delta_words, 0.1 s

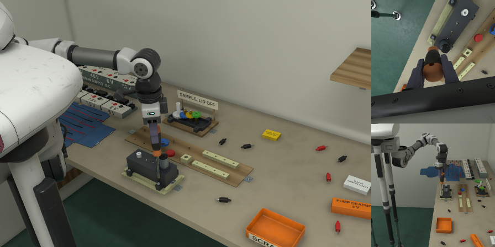R -130 681 991, 0 100 -1, -9 1 100, 31. Camera 892, -3 55 84, 100 6 0

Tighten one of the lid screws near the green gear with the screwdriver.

R left 1 away 3 ccw 31 close 9
